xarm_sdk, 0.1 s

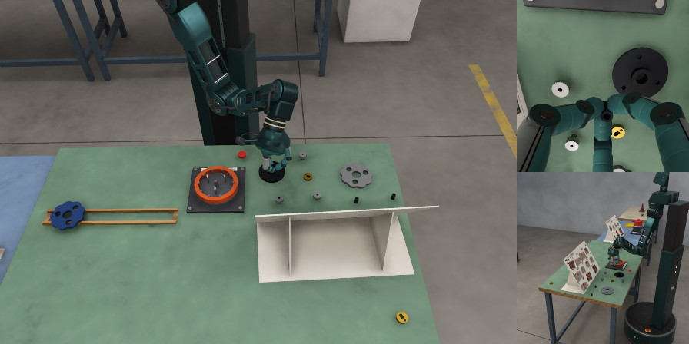R 249 339 900, -1 1 -100, -99 10 1, 6, tips 0 -8 151, 12 7 152, -11 6 151. Base. Camera 1004 634 1859, -58 -26 -77, -37 93 -4
arm.set_servo_cartesian([248.9, 339.3, 899.7, 179.5, 0.3, -95.8])
arm.set_gripper_position(37)
arm.move_thumb(0.0, -8.0, 151.4)
arm.move_index(12.0, 6.9, 151.8)
arm.move_middle(-10.9, 6.3, 151.4)
base.move(0.0, 0.0, 0.0)

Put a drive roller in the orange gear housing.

arm.set_servo_cartesian([294.3, 290.6, 904.6, 180.0, 0.1, -98.6])
arm.set_gripper_position(0)
arm.move_thumb(0.0, -2.7, 148.9)
arm.move_index(2.0, 1.9, 146.8)
arm.move_middle(-2.3, 2.7, 147.4)
